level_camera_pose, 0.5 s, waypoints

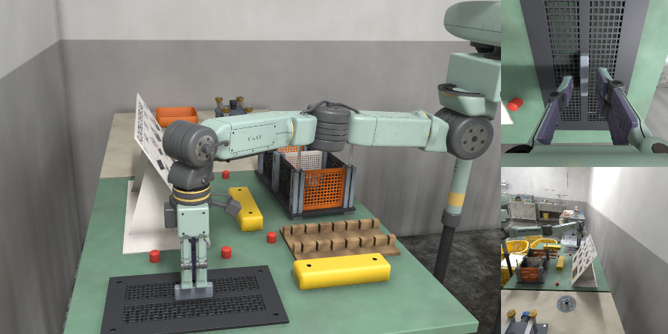R -92 486 742, 0 100 0, 18 0 -98, 34. Base. Camera 549, 1 35 94, 100 -2 0
R477622435500600500518500402034 B500500500

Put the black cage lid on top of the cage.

R477630435500600500517500402034
